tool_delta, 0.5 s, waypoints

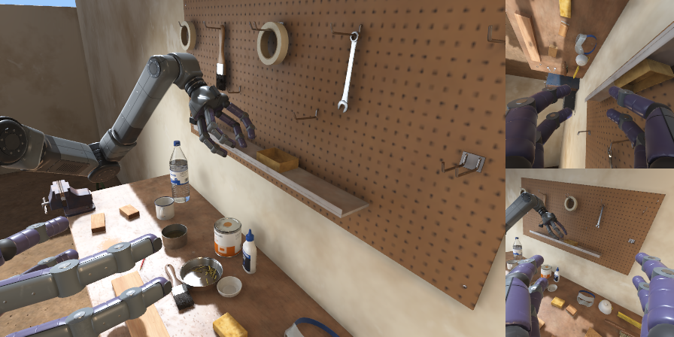R -161 228 278, 57 7 82, 80 -25 -54, 151, tips 22 -87 176, 22 87 176, -22 87 176, -22 -87 176. L -38 293 827, 60 66 -44, 60 -1 80, 62, tips 22 41 176, 22 -41 176, -22 -41 176, -22 41 176. Camera 834, 1 41 91, 100 -2 0

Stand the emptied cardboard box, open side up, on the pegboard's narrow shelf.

R500500500500500500500 L511467486496500495499t500500500i500500500m500500500r500500500
